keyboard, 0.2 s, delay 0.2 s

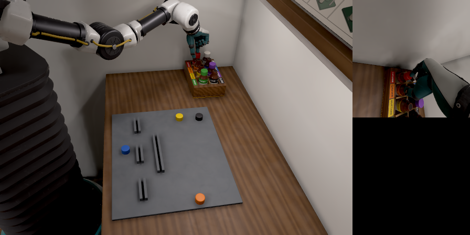R 102 609 1083, 15 99 -6, 36 0 93, 21, tips 15 21 124, 15 70 125, 7 44 74, -10 40 66, -21 39 60. Base. Camera 735, 2 67 74, 100 -3 0

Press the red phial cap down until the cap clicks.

> r1 z7 thumb 0 -2 0 index 0 7 0
